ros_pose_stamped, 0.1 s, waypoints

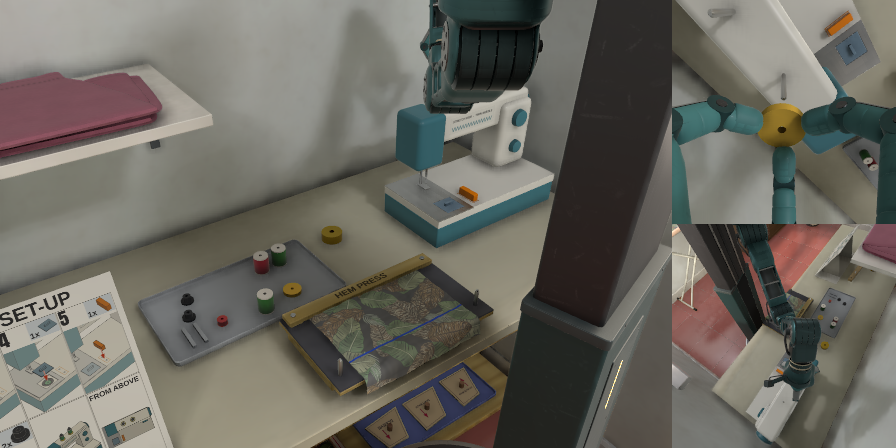R 391 -448 343, 1 1 -100, -13 99 1, 31, tips 0 -26 136, 20 12 137, -19 11 137. Base. Camera -260 671 771, 56 -62 -55, -75 -66 -2
pose: {position: {x: 0.3909, y: -0.4478, z: 0.3435}, orientation: {x: -0.063, y: 0.998, z: 0.003, w: 0.003}}
gripper: {position: 0.0311}
thumb: {thumb_x: 0.0000, thumb_y: -0.0262, thumb_z: 0.1362}
index: {index_x: 0.0203, index_y: 0.0117, index_z: 0.1366}
middle: {middle_x: -0.0190, middle_y: 0.0110, middle_z: 0.1372}
base: {forward: 0.0000, left: 0.0000, turn_left: 0.000}

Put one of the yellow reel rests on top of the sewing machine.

pose: {position: {x: 0.3881, y: -0.4489, z: 0.3424}, orientation: {x: -0.065, y: 0.998, z: 0.004, w: 0.003}}
gripper: {position: 0.0162}
thumb: {thumb_x: 0.0000, thumb_y: -0.0220, thumb_z: 0.1341}
index: {index_x: 0.0133, index_y: 0.0088, index_z: 0.1323}
middle: {middle_x: -0.0110, middle_y: 0.0080, middle_z: 0.1327}
base: {forward: 0.0006, left: 0.0000, turn_left: 0.000}
